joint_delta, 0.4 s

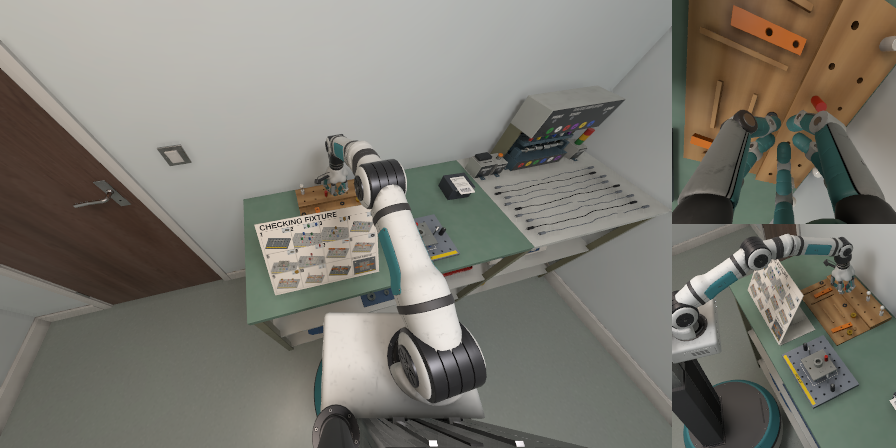R joints -15 65 52 -1 61 31, 762 188 100, 4 0 -100, 96 -28 4, 23, tips 0 -20 147, 18 -6 146, 11 16 146, -11 16 146, -19 -6 146. Torso joints 774. Base. Camera 17 188 860, 59 0 -81, 0 -100 0

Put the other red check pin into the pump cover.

R472612309509561427501i500500500m500500500r500499500l500500500
